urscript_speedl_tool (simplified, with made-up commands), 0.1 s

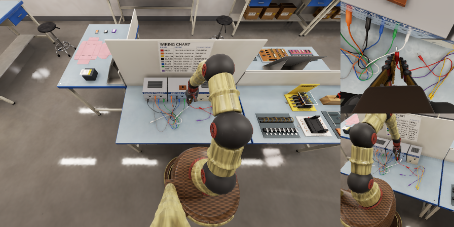R 178 953 588, 3 100 3, 94 -4 33, 11. Base. Head 0 63. Camera 1084, 0 90 45, 100 0 0

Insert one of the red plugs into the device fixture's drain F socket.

speedl(in_tool([0.020, -0.192, 0.019, 0.05, -0.03, 0.97]), a=5)
rq_move(255)
set_base([0.000, 0.000, 0.00])
set_head([0.00, 0.00])
